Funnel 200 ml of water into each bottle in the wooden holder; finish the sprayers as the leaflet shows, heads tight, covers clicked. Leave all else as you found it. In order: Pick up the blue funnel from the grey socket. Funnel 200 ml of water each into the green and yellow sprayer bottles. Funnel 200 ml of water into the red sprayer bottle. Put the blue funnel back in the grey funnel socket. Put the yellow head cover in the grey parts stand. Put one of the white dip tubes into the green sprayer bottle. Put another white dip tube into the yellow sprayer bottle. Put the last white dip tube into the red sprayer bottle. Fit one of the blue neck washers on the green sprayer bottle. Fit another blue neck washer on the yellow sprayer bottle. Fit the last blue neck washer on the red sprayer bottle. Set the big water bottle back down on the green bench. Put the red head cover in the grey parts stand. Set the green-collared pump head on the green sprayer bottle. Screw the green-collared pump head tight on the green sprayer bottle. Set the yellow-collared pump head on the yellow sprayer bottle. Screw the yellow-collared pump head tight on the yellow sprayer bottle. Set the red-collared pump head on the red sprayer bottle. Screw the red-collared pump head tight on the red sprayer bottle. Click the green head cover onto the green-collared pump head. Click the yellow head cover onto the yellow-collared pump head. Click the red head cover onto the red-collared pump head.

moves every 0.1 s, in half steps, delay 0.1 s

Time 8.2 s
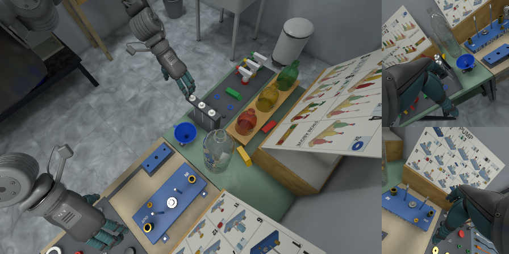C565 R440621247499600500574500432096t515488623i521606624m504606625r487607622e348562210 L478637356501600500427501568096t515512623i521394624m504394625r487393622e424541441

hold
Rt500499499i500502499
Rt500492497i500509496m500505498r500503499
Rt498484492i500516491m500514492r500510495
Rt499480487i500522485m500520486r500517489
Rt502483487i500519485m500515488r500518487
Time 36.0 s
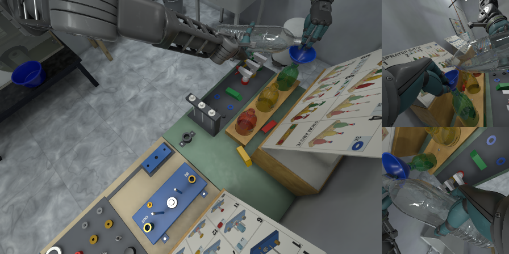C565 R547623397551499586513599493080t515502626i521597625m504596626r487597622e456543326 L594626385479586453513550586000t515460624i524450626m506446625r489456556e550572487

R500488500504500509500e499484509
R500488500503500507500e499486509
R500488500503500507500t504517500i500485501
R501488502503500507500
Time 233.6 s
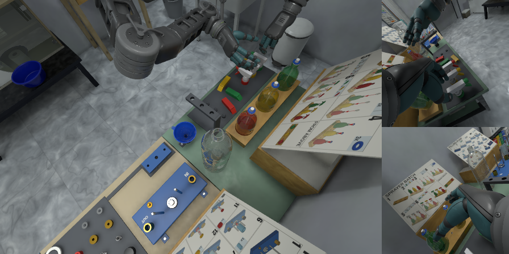C565 R548620377593534488487500401094t515493624i521602626m504601625r488602622e462578337 L570649407500600501569499573036t515479624i523428625m506428625r490460566e589598511

L498528501
hold
hold
L502500499
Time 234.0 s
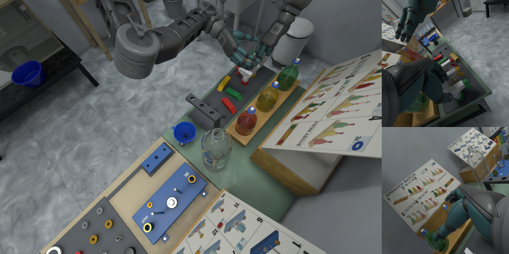C565 R548620377593534488487500401094t515492624i521601625m504601625r488602622e462578337 L570654406501600500568499573036t515479624i523428625m506428625r490460566e588599511

L502502499t500496500i500504500m500505500
L500514500498500501500
L500526500t500496500m500505500
L500534500t500496500i500504500m500505500
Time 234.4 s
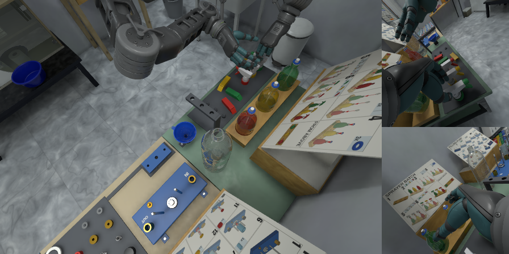C565 R548620377593534488487500401094t515492624i521601625m504601625r488602622e462578337 L570656406500600499568500573029t515476624i523432625m506432625r490460566e588601511

L500530500m500505500
L500518500t500497500i500504500m500505500
Lt500497500i500504500m500505500
Lt500496500m500505500
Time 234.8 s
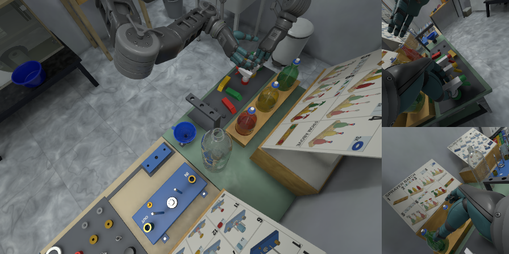C565 R548620377593534488487500401094t515492624i521601625m504601625r488602622e462578337 L570661406500600499568500573021t515472624i523436625m506438625r490460566e587602511

L500500500t500496500i500504500m500505500
Lt500496500i500504500m500505500
Lt500501500i500504500m500500499
Li500504500m500500499
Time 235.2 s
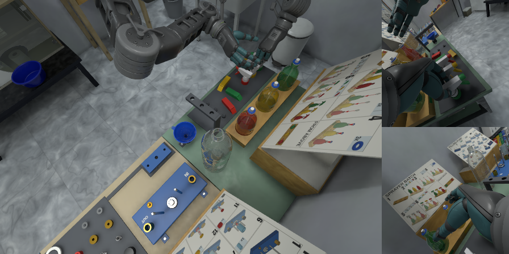C565 R548620377593534488487500401094t515492624i521601625m504601625r488602622e462578337 L570661406500600499568500573014t515470625i523440625m506442626r490460566e587602511

Lt500499500i500501500m500501499
Lt501489497i500502499m500506498r500500499
L500496500t502480494i499506497m500510496r500500497
L500474500t502475491i498509496m499512495
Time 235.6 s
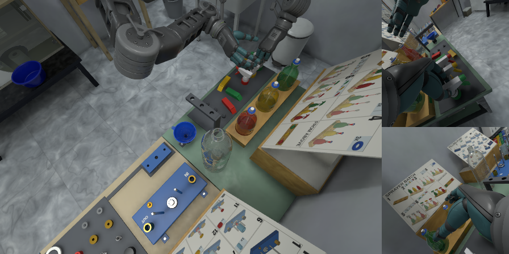C565 R548620377593534488487500401094t515492624i521601625m504601625r488602622e462578337 L570661406500600499568500573013t515469624i524441625m506442625r490460565e587602511

L501448497501498502500t502477492i498510496r500500497
L506422493501486502500r500500497
L508410488500470500500
L512418480500444500500r500500497
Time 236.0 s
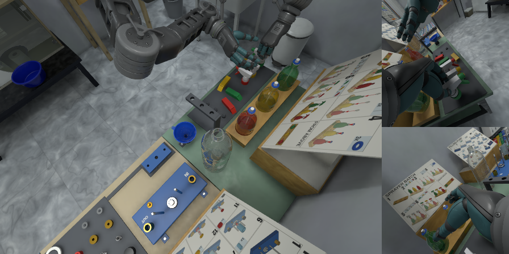C565 R548620377593534488487500401094t515492624i521601625m504601625r488602622e462578337 L570649405500600500564501577011t515468624i523442625m505443625r490460561e589598512

L515438473500424500500
L516452470501414502500r500499497
L518454469500412500500
L518454469500410500500
